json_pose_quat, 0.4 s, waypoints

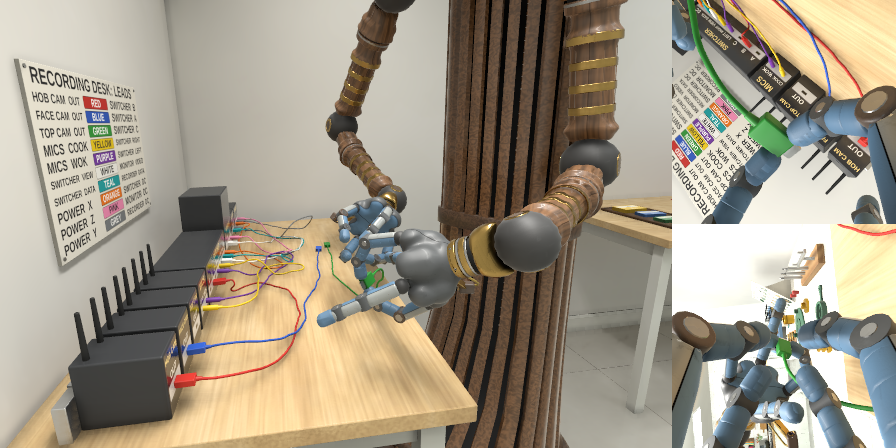R 415 -16 179, 85 50 -16, -46 56 -69, 38, tips 0 -29 179, 29 0 179, 0 29 179, -29 0 179. L 502 103 156, 31 -86 -41, -24 35 -91, 16, tips 0 17 162, 124 0 174, -1 -18 162, -123 0 175. Base. Camera 924 606 436, -57 -78 -25, -80 60 -3
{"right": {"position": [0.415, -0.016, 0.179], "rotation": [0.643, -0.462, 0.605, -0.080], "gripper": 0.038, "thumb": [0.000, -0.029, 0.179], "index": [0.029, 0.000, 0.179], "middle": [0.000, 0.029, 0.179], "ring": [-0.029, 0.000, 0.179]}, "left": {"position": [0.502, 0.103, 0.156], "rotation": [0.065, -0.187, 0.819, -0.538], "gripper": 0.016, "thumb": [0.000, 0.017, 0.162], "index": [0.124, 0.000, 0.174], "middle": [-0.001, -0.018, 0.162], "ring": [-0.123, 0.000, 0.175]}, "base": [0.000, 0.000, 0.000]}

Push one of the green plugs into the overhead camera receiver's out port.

{"right": {"position": [0.415, -0.017, 0.179]}, "left": {"position": [0.505, 0.065, 0.163], "rotation": [0.016, -0.111, 0.756, -0.645], "gripper": 0.002, "thumb": [0.000, 0.012, 0.159], "index": [0.130, 0.000, 0.170], "middle": [-0.001, -0.009, 0.156], "ring": [-0.129, 0.000, 0.171]}}
